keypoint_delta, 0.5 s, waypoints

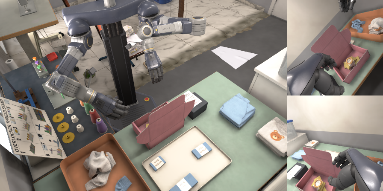R -151 737 585, 55 73 39, 63 -6 -78, 36, tips 15 21 125, 21 72 126, 4 72 125, -12 73 122, -28 75 109. L -19 814 833, 4 100 -8, -26 9 96, 61, tips 15 -8 124, 21 -85 126, 4 -85 125, -12 -85 122, -28 -87 109. Base. Camera 1077, -6 76 65, 100 8 0

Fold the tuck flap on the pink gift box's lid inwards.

R502500499502501497497501504t500500500i500500500m500499500r500500500l500500500 L502501499501499496498500505t500500500i500500500m500500500r500500500l500500500 B493488524
